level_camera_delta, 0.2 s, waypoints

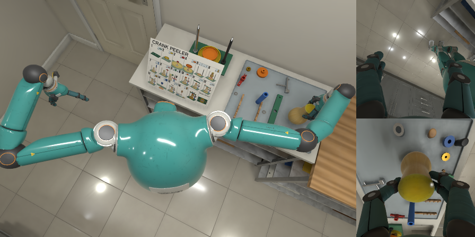R 696 983 356, -1 100 1, -34 1 -94, 53, tips 0 -35 145, 12 35 147, -12 35 146. L -509 853 358, 0 100 0, 100 0 10, 126, tips 0 75 145, 12 -74 147, -12 -74 147. Base. Camera 1131, 0 95 30, 100 0 0

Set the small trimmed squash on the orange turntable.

R480450498500494500485t500523494i500482496m500482496 L499500499500500500500 B500500500
